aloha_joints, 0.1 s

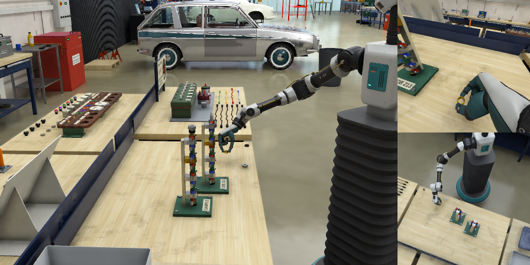R joints -8 56 72 82 -29 14, 408 -585 824, 28 41 -87, 82 -57 0, 9, tips 16 28 124, 16 59 126, 7 44 68, -10 41 61, -21 40 55. Torso joints 411. Base. Camera 1513 1022 1587, -48 -82 -32, -86 51 -1
[-0.134, 0.982, 1.255, 1.425, -0.501, 0.242, 0.09, 0.016, 0.028, 0.124, 0.016, 0.059, 0.126, 0.007, 0.044, 0.068, -0.010, 0.041, 0.061, -0.021, 0.040, 0.055, 0.411, 0.000, 0.000, 0.000]

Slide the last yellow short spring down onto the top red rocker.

[-0.218, 1.001, 1.435, 1.045, -0.467, 0.738, 0.00, 0.017, 0.033, 0.123, 0.017, 0.055, 0.124, 0.006, 0.044, 0.068, -0.011, 0.041, 0.060, -0.021, 0.040, 0.055, 0.411, 0.000, 0.000, 0.000]
